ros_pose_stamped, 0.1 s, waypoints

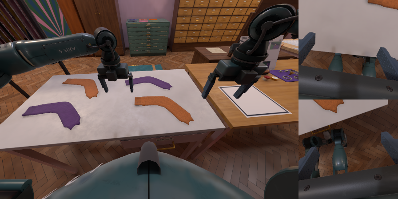R 379 -264 1049, 0 0 -100, 0 -100 0, 110. L 478 142 994, 0 0 -100, 0 -100 0, 110. Base. Head 0 45. Camera 110 0 1294, 71 0 -71, 0 -100 0
right_pose: {position: {x: 0.3791, y: -0.2638, z: 1.0495}, orientation: {x: 1.000, y: 0.000, z: 0.000, w: 0.000}}
right_gripper: {position: 0.1100}
left_pose: {position: {x: 0.4780, y: 0.1419, z: 0.9938}, orientation: {x: 1.000, y: 0.000, z: 0.000, w: 0.000}}
left_gripper: {position: 0.1100}
base: {forward: 0.0000, left: 0.0000, turn_left: 0.000}
head: {pan: -0.002, tilt: 0.787}

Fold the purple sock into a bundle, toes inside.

right_pose: {position: {x: 0.3790, y: -0.2636, z: 1.0487}, orientation: {x: 1.000, y: 0.000, z: 0.000, w: 0.000}}
left_pose: {position: {x: 0.4778, y: 0.1418, z: 0.9934}, orientation: {x: 1.000, y: 0.000, z: 0.000, w: 0.000}}
base: {forward: 0.0498, left: -0.0239, turn_left: 0.039}
